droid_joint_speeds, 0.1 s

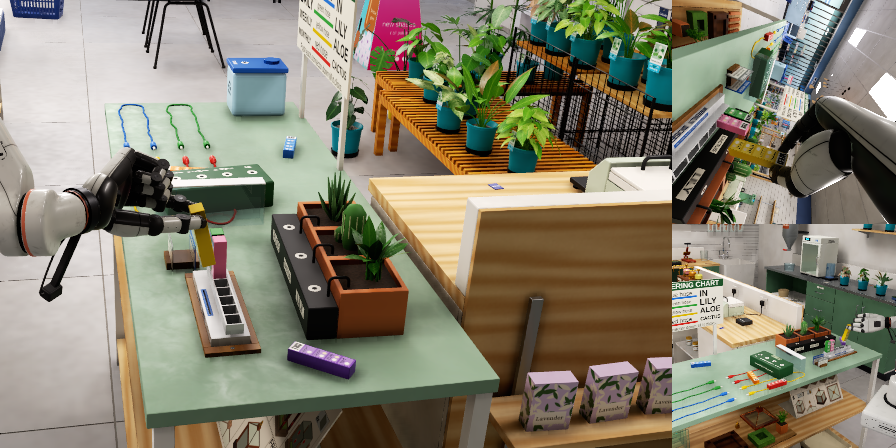R joints 72 29 107 45 108 114, 492 -416 196, 94 -20 -26, 24 96 11, 8, tips 23 47 176, 22 87 178, 10 63 89, -15 61 79, -31 60 72. Torso joints 505. Base. Camera -81 -1566 773, 54 73 -41, 82 -57 7

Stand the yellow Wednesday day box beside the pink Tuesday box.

[-0.07, 0.31, -0.09, 0.20, 0.06, 0.04, 1.00, 0.000, 0.000, 0.000, 0.000, 0.000, 0.000, 0.000, 0.000, 0.000, 0.000, 0.000, 0.000, 0.000, 0.000, 0.000, 0.000, 0.000, 0.000, 0.00]
